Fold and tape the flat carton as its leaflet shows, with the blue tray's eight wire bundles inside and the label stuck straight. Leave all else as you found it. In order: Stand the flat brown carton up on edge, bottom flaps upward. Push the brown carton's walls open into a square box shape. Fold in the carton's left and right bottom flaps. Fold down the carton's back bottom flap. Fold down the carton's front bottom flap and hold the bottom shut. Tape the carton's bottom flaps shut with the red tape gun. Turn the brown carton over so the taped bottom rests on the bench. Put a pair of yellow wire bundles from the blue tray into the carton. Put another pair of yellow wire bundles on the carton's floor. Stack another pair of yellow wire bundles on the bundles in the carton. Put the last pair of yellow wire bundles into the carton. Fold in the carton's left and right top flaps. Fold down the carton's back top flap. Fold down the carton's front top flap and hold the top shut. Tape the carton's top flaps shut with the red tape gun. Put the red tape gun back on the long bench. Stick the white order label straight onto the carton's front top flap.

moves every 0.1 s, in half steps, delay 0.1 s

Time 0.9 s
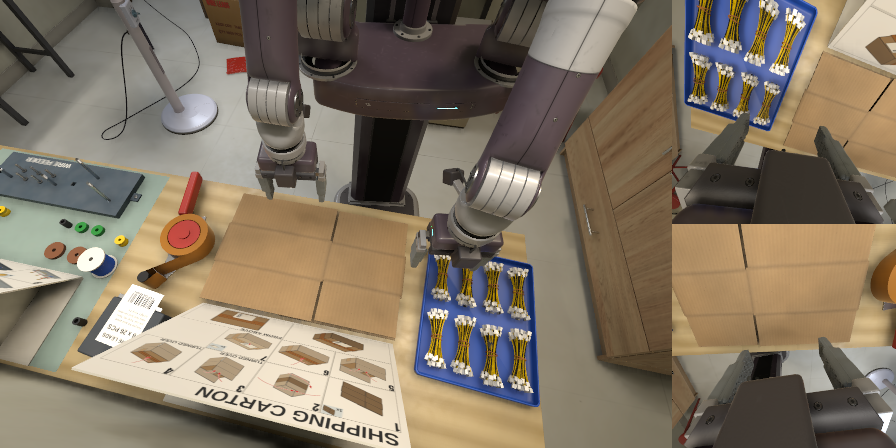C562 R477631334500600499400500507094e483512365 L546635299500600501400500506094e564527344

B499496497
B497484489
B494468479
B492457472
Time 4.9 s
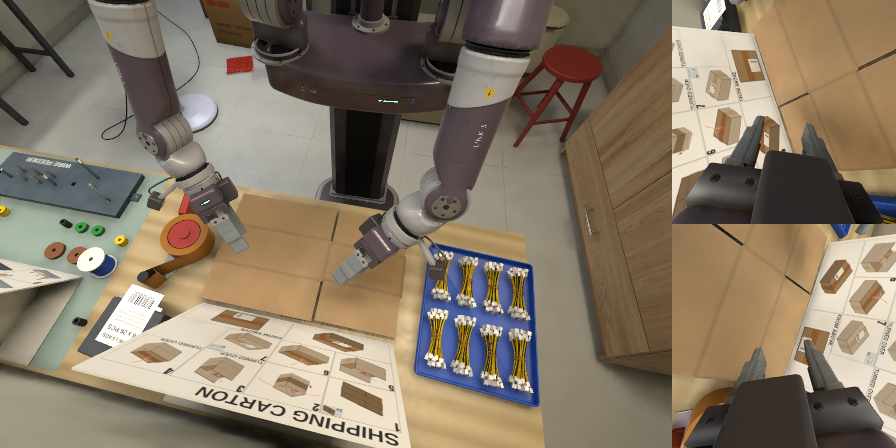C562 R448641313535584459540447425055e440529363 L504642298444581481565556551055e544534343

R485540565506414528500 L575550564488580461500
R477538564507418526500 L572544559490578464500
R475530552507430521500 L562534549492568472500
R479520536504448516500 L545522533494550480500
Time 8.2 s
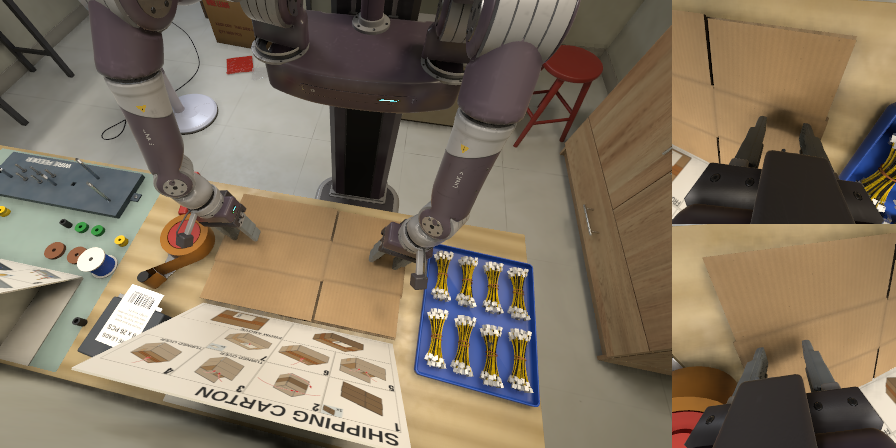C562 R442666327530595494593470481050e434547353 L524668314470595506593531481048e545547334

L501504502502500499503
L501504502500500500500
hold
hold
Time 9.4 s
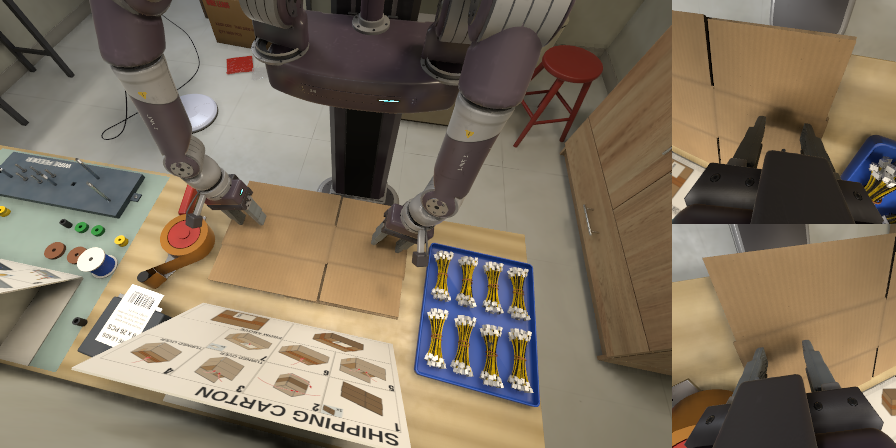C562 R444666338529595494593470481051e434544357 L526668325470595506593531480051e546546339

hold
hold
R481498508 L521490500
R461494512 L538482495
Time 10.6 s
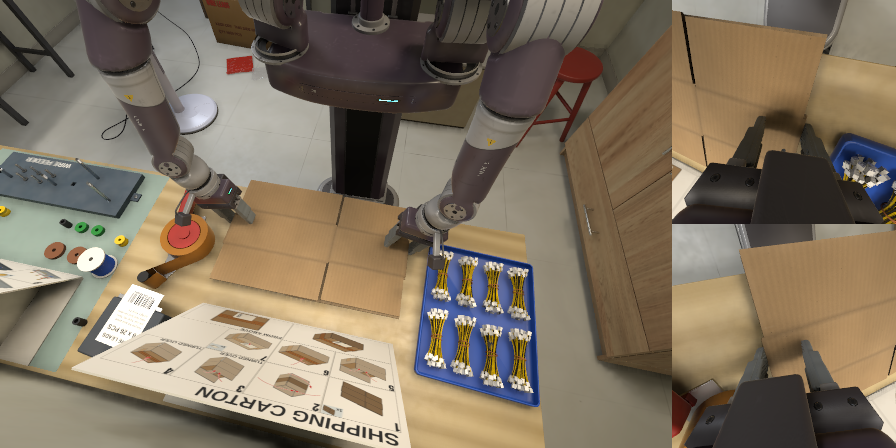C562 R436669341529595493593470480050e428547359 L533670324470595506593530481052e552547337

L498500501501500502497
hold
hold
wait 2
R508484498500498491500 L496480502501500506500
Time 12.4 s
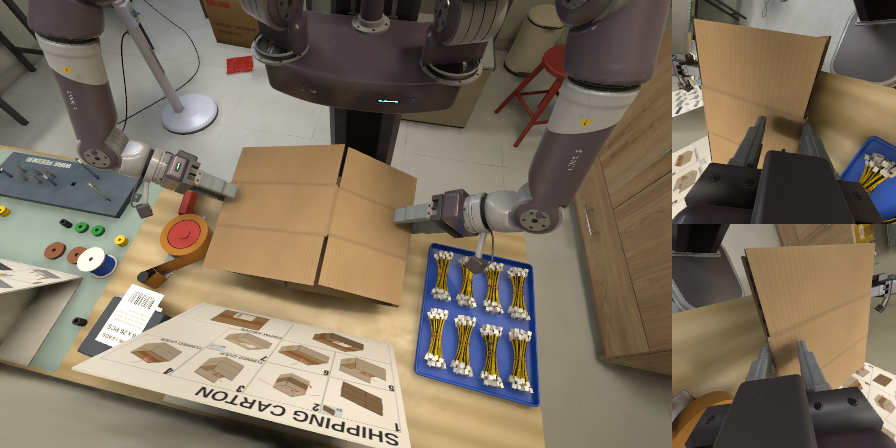C562 R439638339580560497556423469038e416545367 L531637323427562529565575504050e569539337

R510438497538518453500 L498430492554482530500
R510446497538522457500 L499438489555478527500
R512454498540524461500 L498446488555474523500
R515460499542528464497 L500454487555470518500
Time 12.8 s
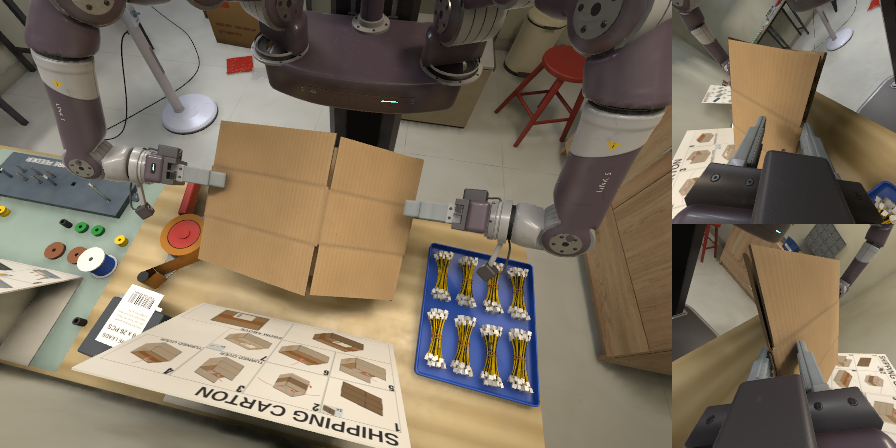C562 R441625338595530498523422442036e412551366 L531622321412531536545578543050e574545334

R517468498542532469509 L500466487552468513500
R517480493547530477490 L499484485554468503500
R516492492552526486510 L498502483555470493500
R515508490557520492500 L496522484557476483500
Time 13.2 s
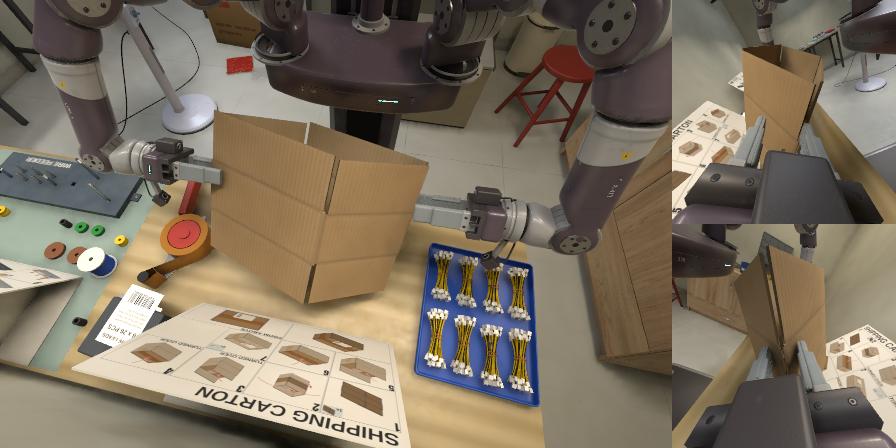C562 R443619337598512483492444417037e409552369 L531616317404512524526556579050e579547333

R512522489557514497500 L496538484556484477500
R510536493555506500490 L496550488551492477500
R511546494551502502500 L492556493543494479500
R513546495537500501500 L488552499528496485500
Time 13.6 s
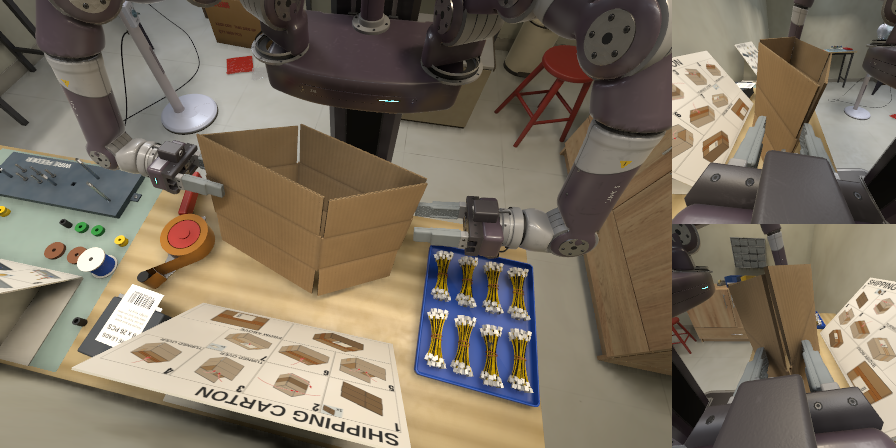C562 R444622335596517477480482404049e410552369 L532623314403517518521515597049e579551332

R519540497522500499504 L488542502514498493500
R511530503 L504528500
R497516504 L520518496
R471498509 L540500495
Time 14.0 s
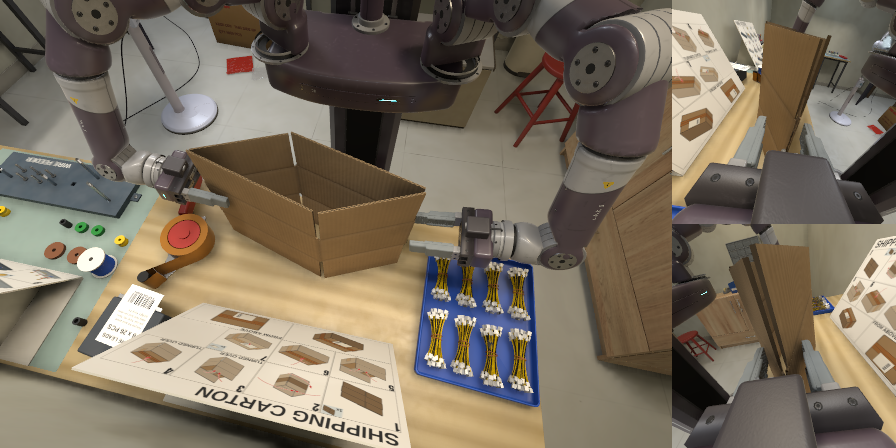C562 R444630335596519480480500402050e409558367 L532631313404520521522499598050e579557329

R465496514 L542496498499498498500
R478498509501500502500 L524496499
R492500502 L508498498
hold
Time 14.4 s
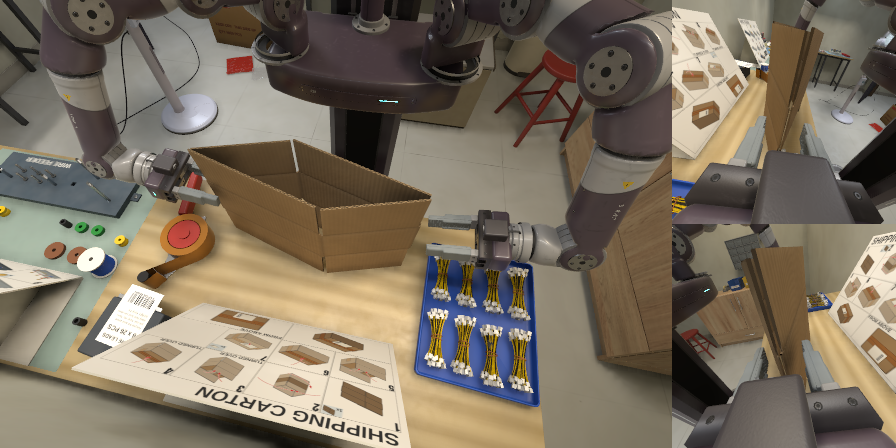C562 R438630336596520480480500402050e406558369 L539631312404521520520500598050e584558330

hold
R504502500500500500479
R512506496
R528504494
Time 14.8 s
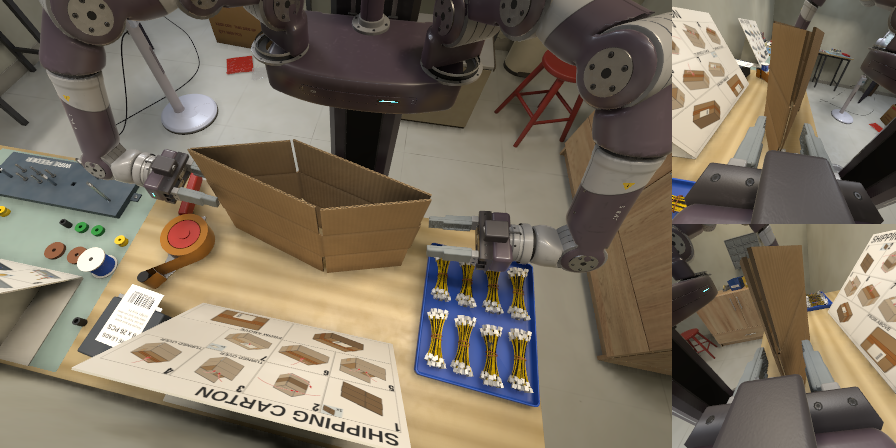C562 R438630336596521480480500402048e406559369 L540631311404521520520500598050e584558330

R547500495498500501527 L496500502500500500491
R556498502 L481502508
R556496511500500500524 L466502513498500501483
R556496516500502500500 L458502515
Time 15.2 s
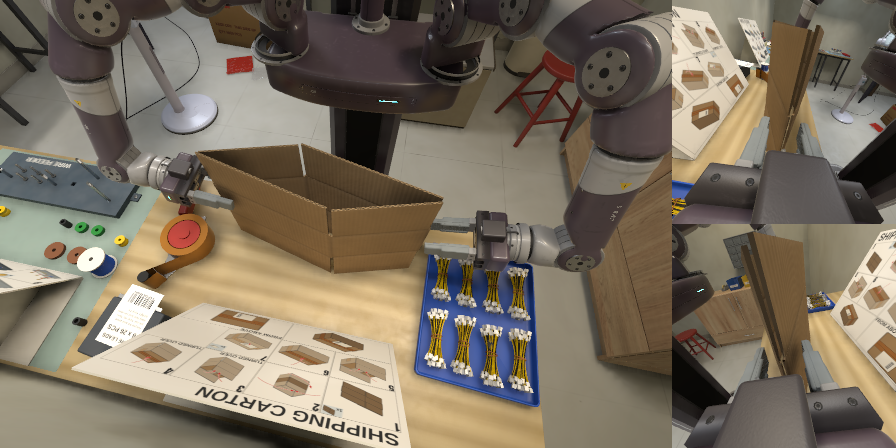C562 R447631335596521480480500402056e410557366 L538631312404521520520500598041e583558330

R557498517500504500500 L456504514500500500510
R553498519500506500500 L455502513
R554496521500510500500 L454500511500500500521
R553496524500512500500 L452498503
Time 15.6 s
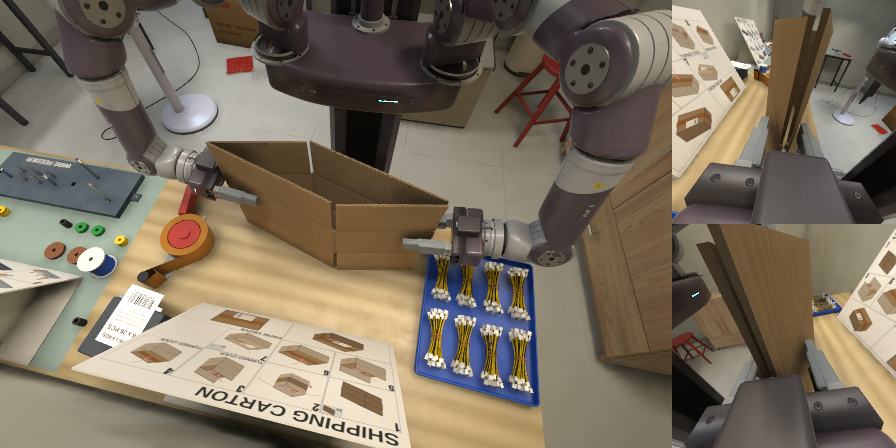C562 R459631338595521477477500403057e415553364 L528632314404521520520500598042e577557329

R552498525500514500500 L452498494
R562498524502512499500 L443500499500508500500
R578500520502510499500 L433502511500514500500
R498500496500498500500 L502500504500496500500
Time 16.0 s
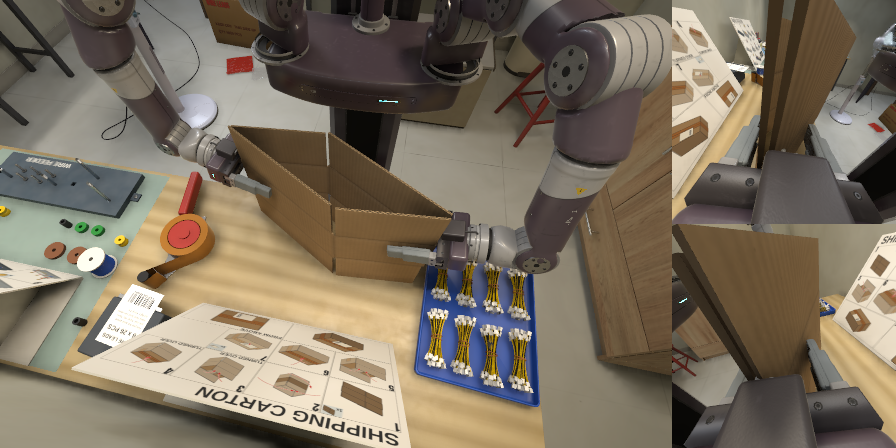C562 R466630343591520464464499407062e414551367 L522631313405520525526500597062e572557327

hold
hold
R504500500501496502500
hold
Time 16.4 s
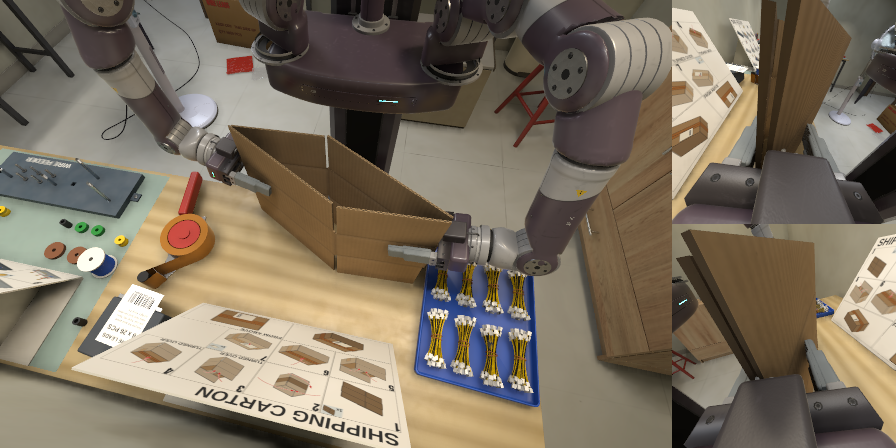C562 R465631343591520464464499407057e414552367 L523631313405520524524500597058e572558328

R534500505501502502500 L479500500499508498500
R599500511504512503500 L442502492498526496500
R627502521505518502500 L420506486498532496500
R502498499500500500500 L500498500499500498500
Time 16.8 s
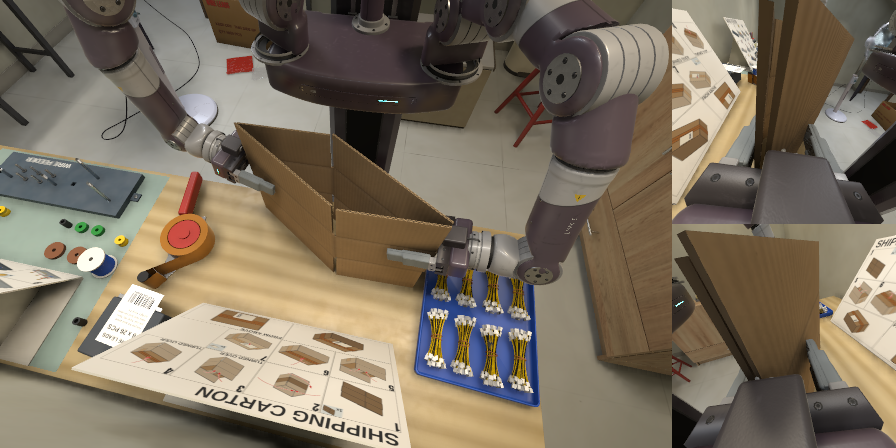C562 R467630344590519461461498408059e414552367 L523631311406520528529500596059e572559327

hold
R504500500501498502500
hold
L497498504
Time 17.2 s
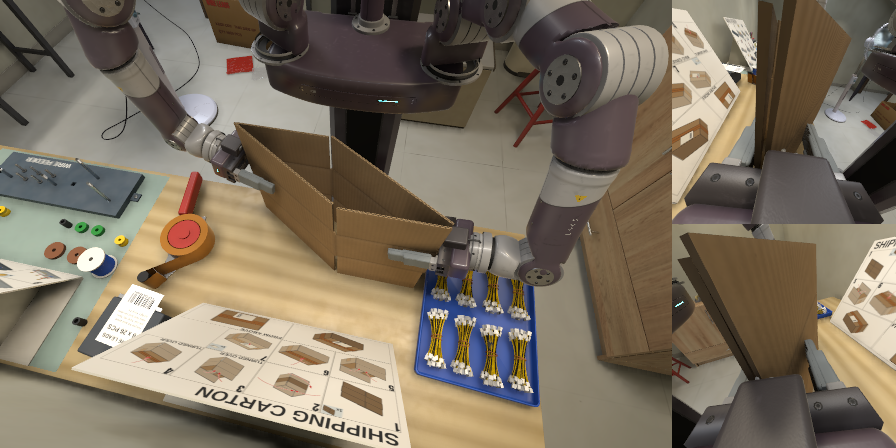C562 R467630344590519461461498408057e414552367 L523631311406520528529500596058e572559327

R496498500501498502497
R474498498501496502500
R457500482501492502497 L506500503498498501500
R456502446501486502500 L530500500498496501500
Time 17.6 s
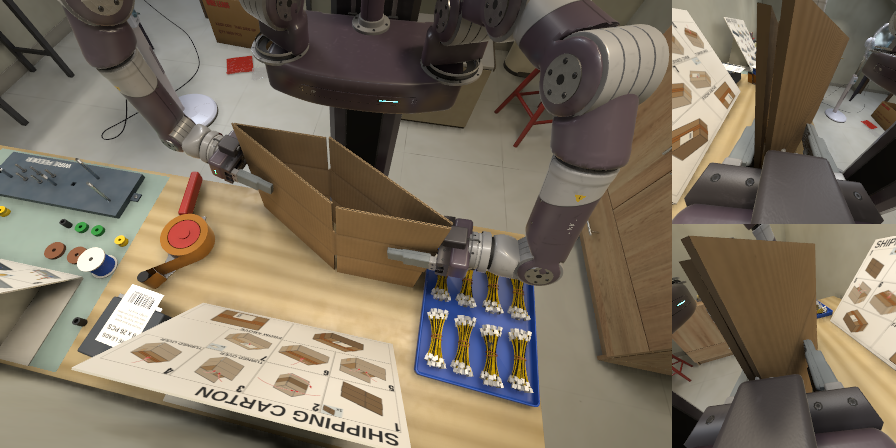C562 R465630343591519462462498408054e413552368 L523631311406520528529500596057e571559327

R465504412501480502500 L549500510500490500496
R472504397501478502500 L551502545499482498500
R472502397503480501495 L544502579499476498496
R470502401501482502500 L539502595500474500500
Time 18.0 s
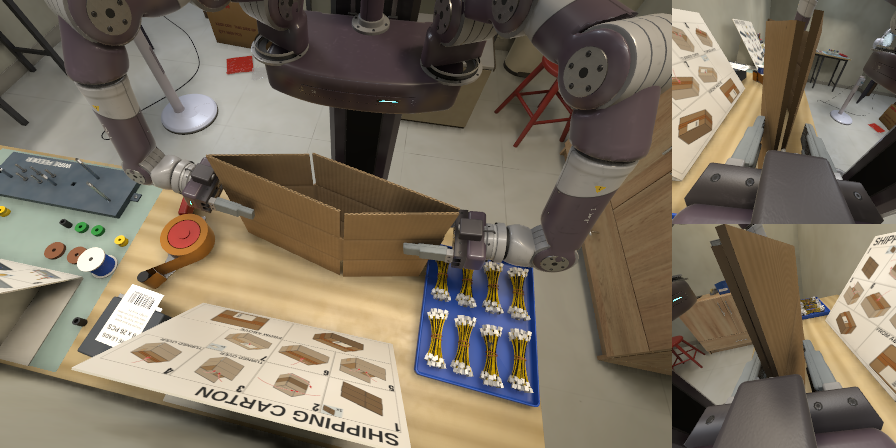C562 R457631326595520476475499403052e417556360 L531631315404520520520500598053e579556330

R467502400501484502500 L537502596500474500496
R471504402501484502500 L535502592499476498500
R478504407501486502500 L527502585499478498500
R507502433501492502500 L496500565500486500500
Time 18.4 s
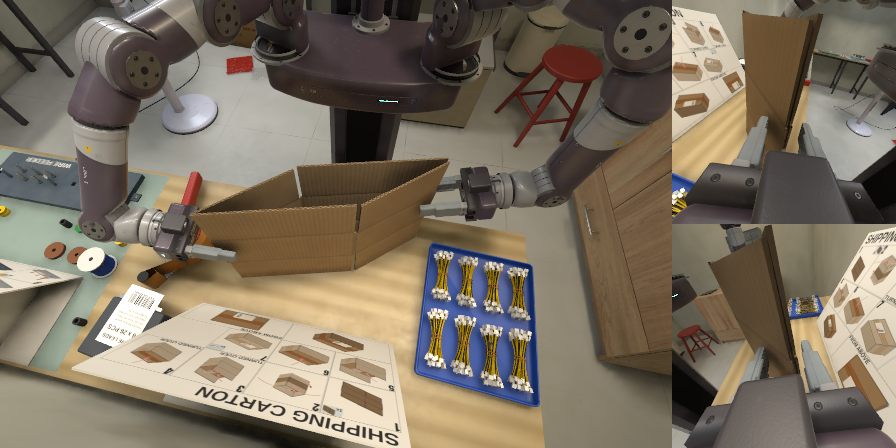C562 R451631304597521491490500400047e421573352 L539632335402521499499501600045e593551341

R539500463500498500497 L464500539
R546500489 L456500514
R538500512 L462498493
R534498525 L468498483
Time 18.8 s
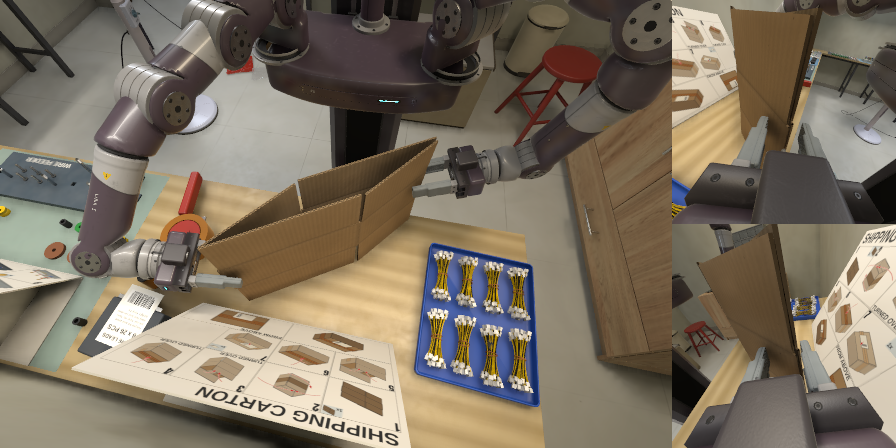C562 R456631294598521495495500400045e426582348 L534632344402521493493501600045e594552343

R532498531 L469498480
R533498528 L469498485500500500500
R523498517 L479498491
R500498500 L499498503
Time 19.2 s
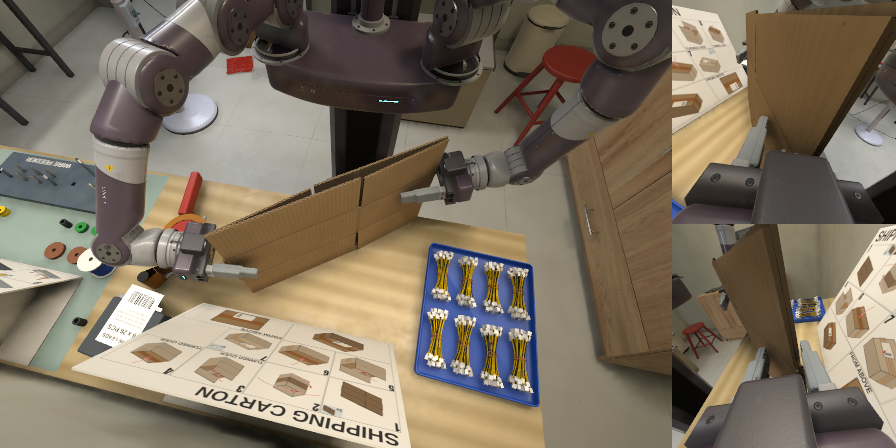C562 R463631299598522494494500400045e428573348 L528632340402521493493501600045e587551340

R501498502500500500500 L501498502500500500500
hold
hold
hold
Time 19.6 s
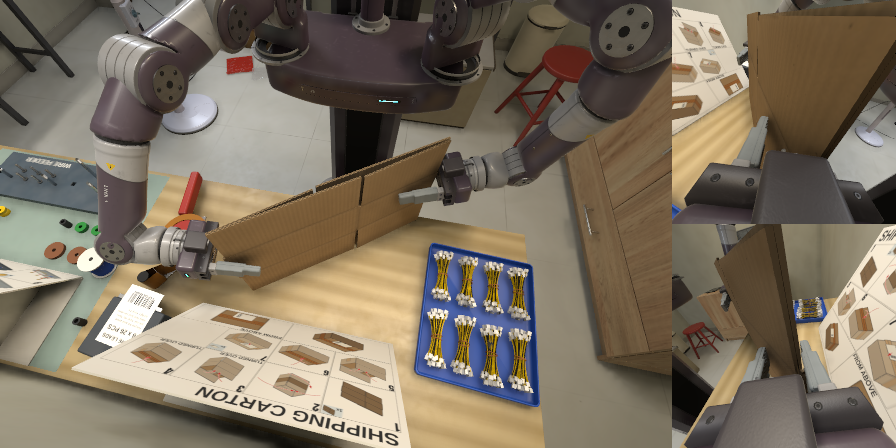C562 R463631299597522495495500400045e428572348 L528632339402520493493501600045e587551339

hold
R487498514499502498500 L504500486502504499500
R476498527499504498500 L509500470502508499500
R471498531 L508498464499508498500
R471498531500504500500 L506498465499508498500
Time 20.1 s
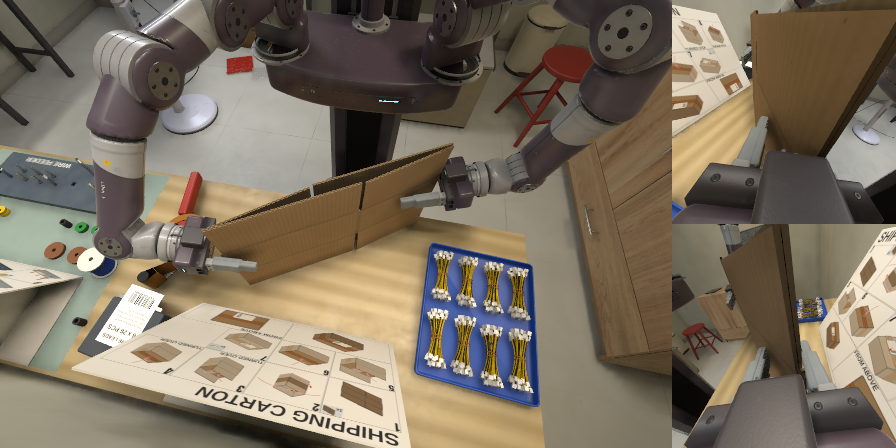C562 R460631302598521493493500400044e426571349 L529632336402521496496500600045e586551338

R472496533 L502498465500508500500
R476498535500502500500 L499498464500508500500
R479498538500502500500 L494498463500508500500
R480498540500504500500 L489498463500508500500
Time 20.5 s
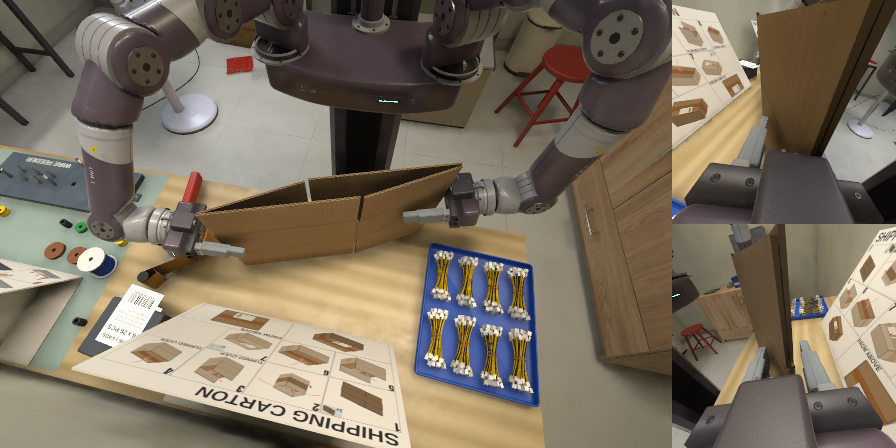C562 R454631309597521491490500400044e422568353 L529632328402521503503500600045e583552335

R482496539 L486498465500508500500
R483498541499502498506 L484498465500508500505
R486498541499502498500 L480500467500508500500
R486498541500504500504 L479500468498508501506
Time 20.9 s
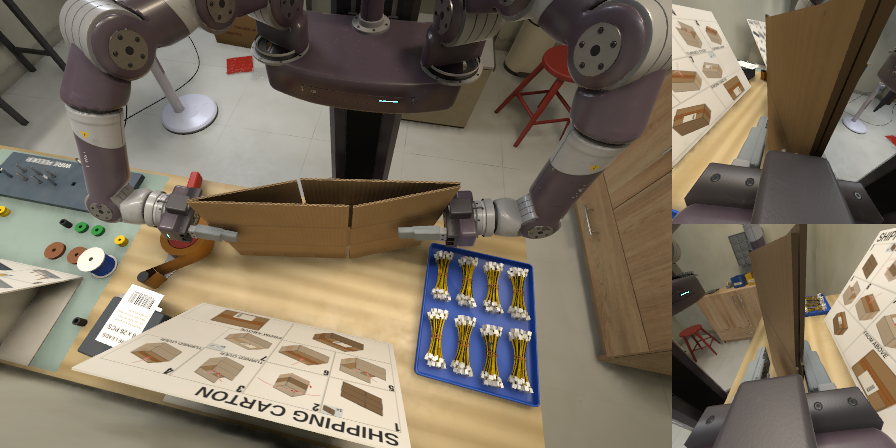C562 R450631317597521488488499401051e417564357 L526632319403521510510499600049e578553332

R486498537500510500500 L475498475498512501500
R489496531500516500520 L475498479500516500520
R503498514 L482498491
R517498498500500500519 L492498502500500500519
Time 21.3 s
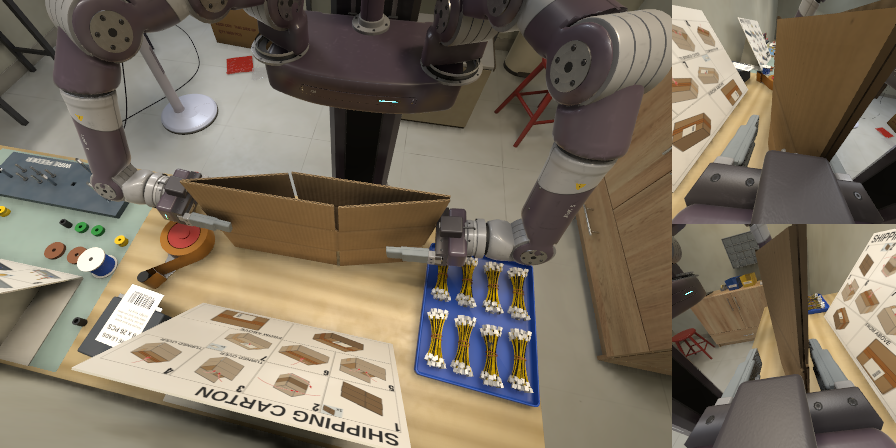C562 R447631325596521480479499402075e413560362 L521632313404521519520500598075e572557328

R520498494 L497498506
R516498496 L494498506
R513498500 L489498506
R510498502 L488498504
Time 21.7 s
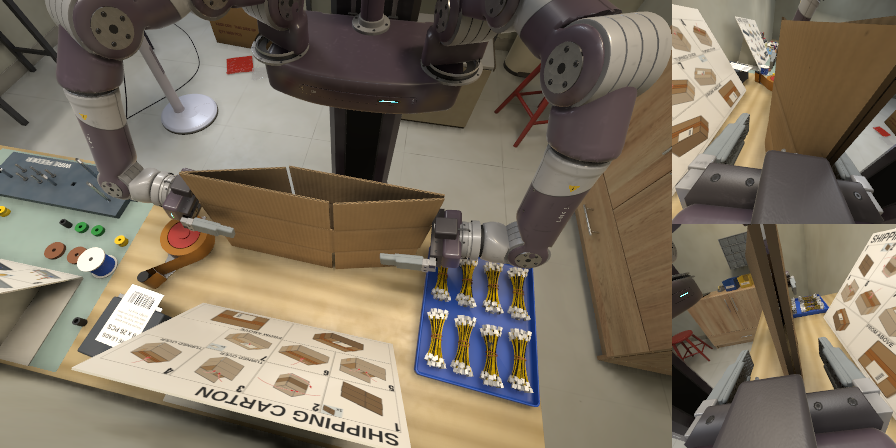C562 R450631324596521480479500402094e415559361 L519632313404521519520499598094e571556328

R505498502
hold
R503498501
hold
hold
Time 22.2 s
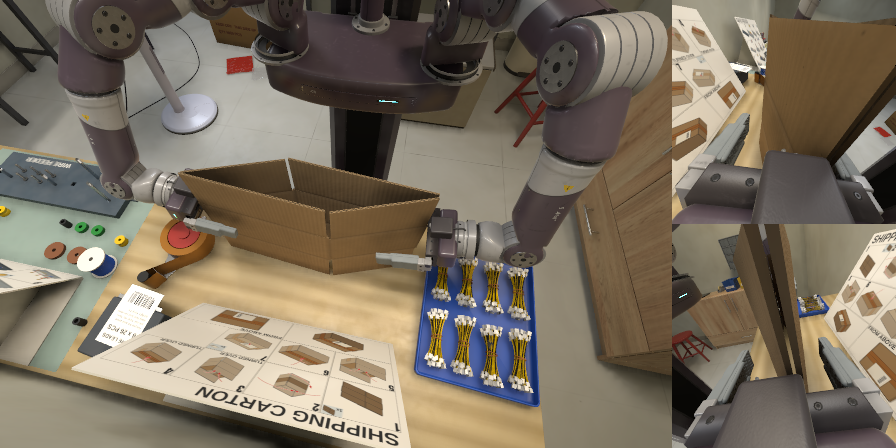C562 R451631324596520480479500402094e415559360 L518632313404521519520500598094e570556328

hold
R509498495 L495500507
R518498486 L490500510
R519500490 L486500507
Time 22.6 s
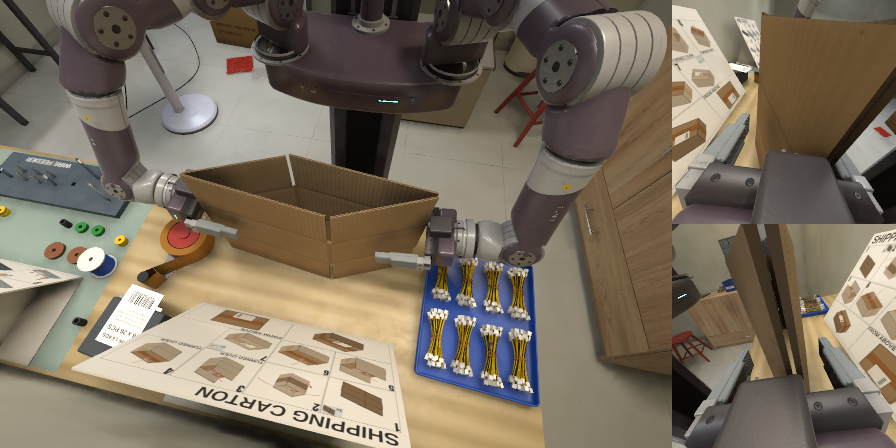C562 R452631323596520480479500402094e416559360 L517632314404521519520500598094e569556328

R516500496 L485500506
hold
R499498503 L503500501
R484500504 L520500499
